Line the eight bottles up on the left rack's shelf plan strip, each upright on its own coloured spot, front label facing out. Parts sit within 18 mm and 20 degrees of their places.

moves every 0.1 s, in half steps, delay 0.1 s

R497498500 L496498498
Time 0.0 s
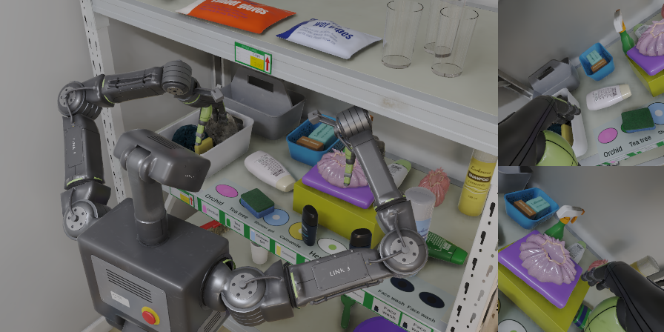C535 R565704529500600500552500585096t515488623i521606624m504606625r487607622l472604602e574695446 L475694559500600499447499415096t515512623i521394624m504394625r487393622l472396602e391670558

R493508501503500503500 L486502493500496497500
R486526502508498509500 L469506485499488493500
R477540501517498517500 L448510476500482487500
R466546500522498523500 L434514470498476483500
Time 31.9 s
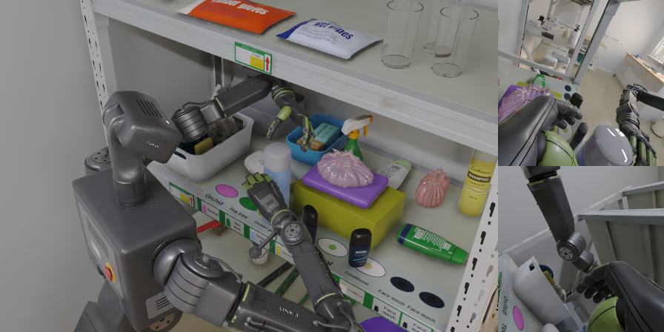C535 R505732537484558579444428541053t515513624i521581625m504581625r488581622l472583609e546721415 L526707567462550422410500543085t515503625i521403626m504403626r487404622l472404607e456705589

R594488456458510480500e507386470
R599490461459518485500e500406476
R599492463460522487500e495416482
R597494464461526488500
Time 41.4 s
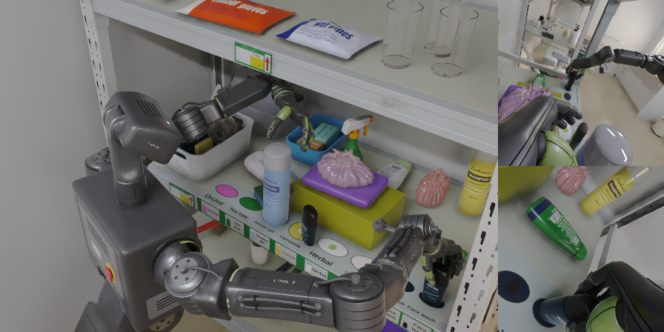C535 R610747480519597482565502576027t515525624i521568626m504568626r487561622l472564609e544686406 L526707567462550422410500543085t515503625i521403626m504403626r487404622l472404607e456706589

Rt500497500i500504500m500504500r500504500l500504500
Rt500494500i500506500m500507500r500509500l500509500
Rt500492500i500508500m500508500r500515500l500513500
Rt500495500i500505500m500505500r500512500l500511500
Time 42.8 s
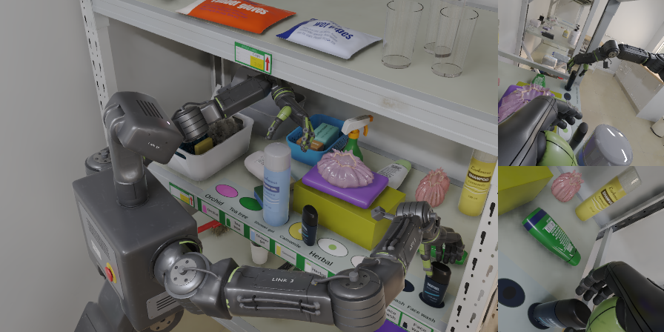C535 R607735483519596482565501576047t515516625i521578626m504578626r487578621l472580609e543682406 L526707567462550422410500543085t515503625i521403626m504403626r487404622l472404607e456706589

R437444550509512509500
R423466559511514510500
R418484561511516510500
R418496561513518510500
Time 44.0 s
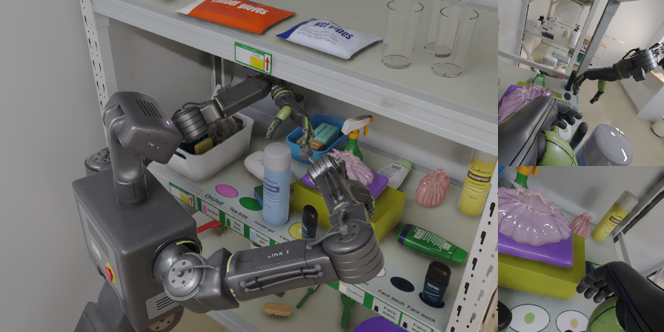C535 R555730520496599512588498548053t515513625i521581626m504581626r487581621l473583609e543670425 L526707568462550422410500543085t515503625i521403626m504403626r487404622l472404607e456705589

R426508544517516510500
R439504535515512510500
R452502526512508508500
R474502512506504505500
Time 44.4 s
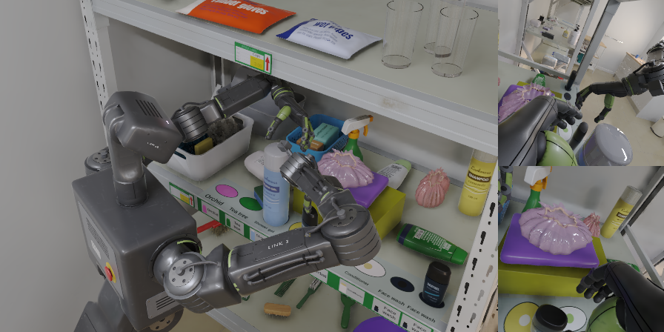C535 R543732528491597522592499540053t515513625i521581626m504581626r487581621l473583609e544670432 L525707568462550422410500543085t515503625i521403626m504403626r487404622l472404607e456706589

R490500502
hold
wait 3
R501498498
hold
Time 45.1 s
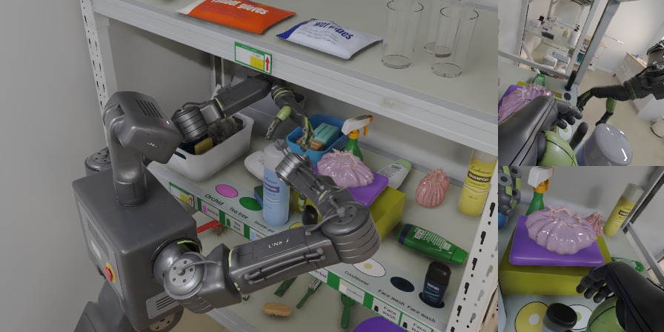C535 R541732529490597524592500539053t515513625i521581626m504581626r487581621l473583609e544671434 L525707568462550422410500543085t515503625i521403626m504403626r487404622l472404607e456706589

hold
hold
R497516501
R495534506e505510518
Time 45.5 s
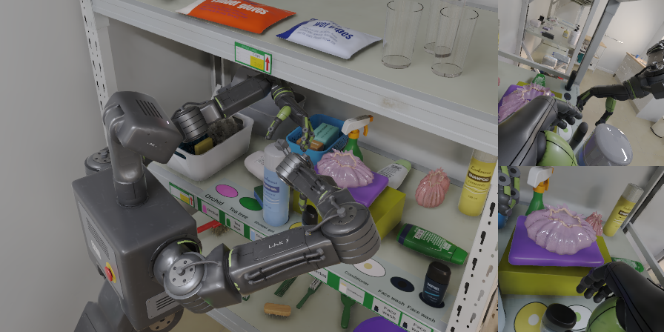C535 R541732529490597524592500539053t515513625i521581626m504581626r487581621l473583609e544671434 L525707568462550422410500543085t515503625i521403626m504403626r487404622l472404607e456706589

R493544510
R493544510t500502500m500499500r500498500l500498500
R494542508t501508499i500497499m500497499
R495534506t500505500i500495500m500495500r500496500l500497500
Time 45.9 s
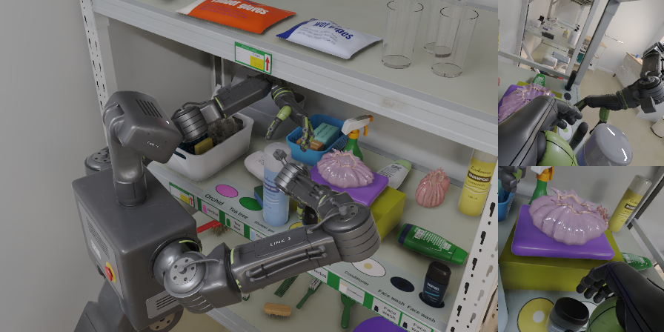C535 R540743531490597524592500539049t515515624i521580626m504580626r487580621l473581609e546675439 L525707568462550422410500543085t515503625i521403626m504403626r487404622l472404607e456705589

R496522505t500501500i500499500m500499500r500496500l500496500
R497510501t500506500i500496500m500498500
R496504498t500499500i500499500
Rt500508499i500494499m500496499
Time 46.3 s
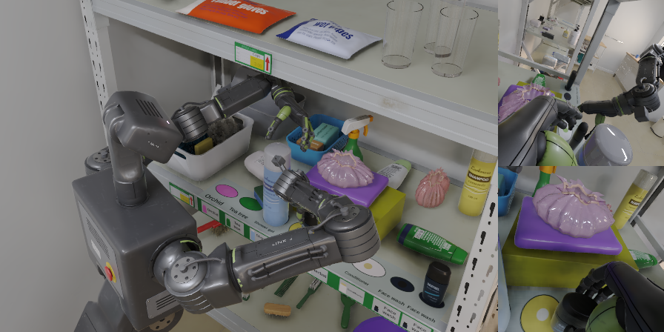C535 R539746532490597524592500539041t515520624i521576626m504577625r487576621l473578609e546677441 L525707568462550422410500543085t515503625i521403626m504403626r487404622l472404607e456705589

Rt500498500i500499500m500499500
Rt500504500i500494500m500495500r500495500l500495500
Rt500510500i500489500m500489500r500489500l500489500
Ri500488500m500488500r500489500l500489500
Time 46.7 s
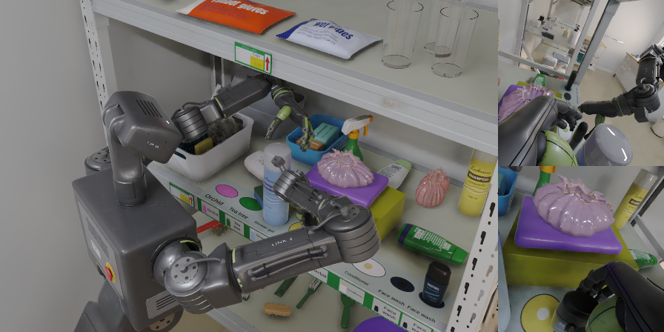C535 R539746532490597524592500539030t515524624i521569626m504570625r487571621l473572610e546677441 L525707568462550422410500543085t515503625i521403626m504403626r487404622l472404607e456705589

Rt500499500i500500499m500501500r500495500l500495500
Rt501509497i500498498m500502499
Rt502519494i499494497m500500498
Rt502522493i499490497m500495498
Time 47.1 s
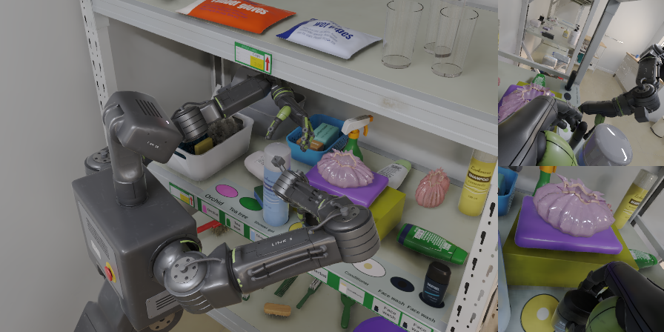C535 R539746532490597524592500539028t515526624i521569625m504571625r487565621l473567610e546677441 L525707568462550422410500543085t515503625i521403626m504403626r487404622l472404607e456705589

R498492499t501518495i499488497
R498484499t501518495i500486497m500492498r500498500l500499500
R498474499
R498468499t502519495
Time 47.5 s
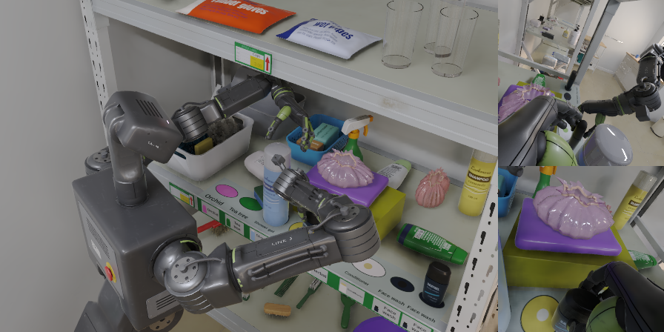C535 R539744532490597524592500539027t515527624i521569625m504570625r487564621l472566610e546676440 L526707568462550422410500543085t515503625i521403626m504403626r487404622l472404607e456705589

R498468499t502520494m501493498e493482497
R499474497e494484499
hold
hold
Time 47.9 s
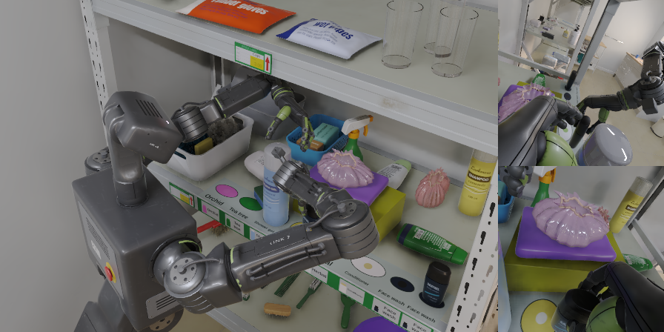C535 R539739532490597524592500539027t515527624i522568625m504569625r487564621l472566610e545673439 L525706568462550422410500543085t515503625i521403626m504403626r487404622l472404607e456705589

R499498497
hold
R499494497
R504484495500498500500
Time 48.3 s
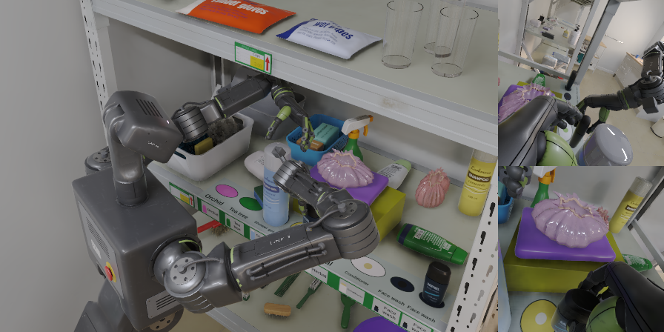C535 R539739532490597524592500539027t515527624i522568625m504569625r487564621l472566610e545673439 L526707568462550422410500543085t515503625i521403626m504403626r487404622l472404607e456705589

R516472490500494500500
R538468480500488500500
R558472470500484500500
R575478458500480500500
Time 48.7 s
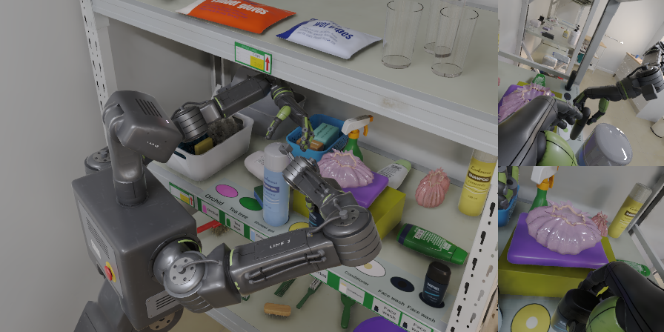C535 R545735530488597523589500545027t515527624i522568625m504569625r487564621l472566610e545673434 L525707568462550422410500543085t515503625i521403626m504403626r487404622l472404607e456705589

R581480450501478498500e499518428
R581484446501480498500e496520434
R580486443501480498500e495526440
R577490441503482499500e495530445
